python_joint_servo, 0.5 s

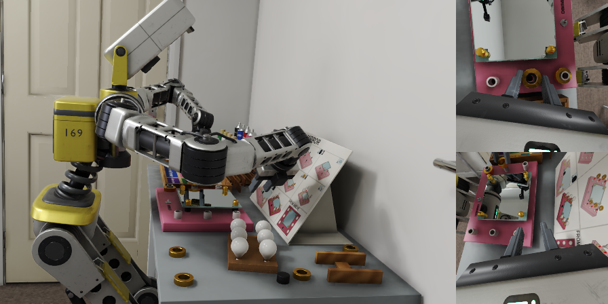R joints 78 57 -75 94 -56 79 -70, 432 -167 120, -18 66 -73, 97 26 0, 35. L joints 107 57 -116 134 -74 51 -38, 288 101 70, -13 -46 -88, -97 26 1, 38. Torso joints 311. Base. Camera 95 -1303 430, 20 96 -18, 98 -19 8
right.servo_j([1.356, 0.986, -1.314, 1.648, -0.983, 1.383, -1.229])
right.gripper.move(0.035)
left.servo_j([1.867, 0.986, -2.029, 2.333, -1.283, 0.895, -0.663])
left.gripper.move(0.038)
torso.move(0.311)
base.move(0.000, 0.000, 0.000)

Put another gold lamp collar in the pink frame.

left.servo_j([1.844, 0.983, -2.041, 2.325, -1.308, 0.880, -0.668])
left.gripper.move(0.032)
